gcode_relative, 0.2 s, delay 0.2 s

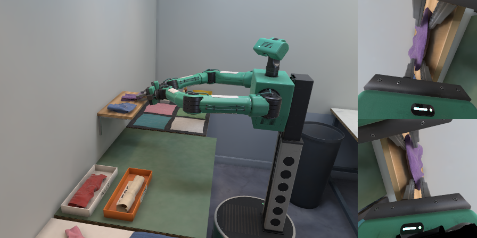R 858 -85 1127, 92 29 -28, 29 -1 96, 16. L 859 12 1127, 96 -5 -28, -28 0 -96, 16. Base. Camera 316 1724 1754, 14 -91 -39, -98 -18 5

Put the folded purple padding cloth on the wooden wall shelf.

T1 G91 G1 X1.7 Y0.0 Z4.3 A0.0 B0.0 C0.0 S30.6
T2 G91 G1 X1.2 Y-0.3 Z3.9 A-0.2 B0.1 C0.0 S29.8
